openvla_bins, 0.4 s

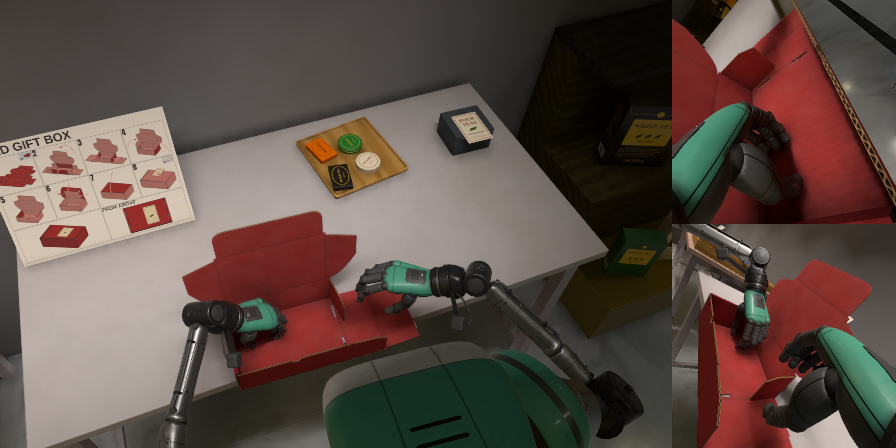R 83 166 1202, -51 50 70, -84 -45 -29, 55, tips 15 12 124, 21 82 125, 4 82 125, -12 82 122, -27 84 109. L -158 256 1269, -3 57 82, -89 36 -29, 40, tips 15 -18 124, 20 -74 125, 4 -73 125, -12 -74 122, -27 -76 109. Base. Camera 1174, 1 -62 -78

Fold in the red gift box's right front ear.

138 148 109 138 73 128 146 128 128 128 128 128 128 128 128 128 128 128 128 128 128 128 128 128 128 128 128 128 67 128 127 128 128 128 128 128 128 128 128 128 128 128 128 128 128 128 128
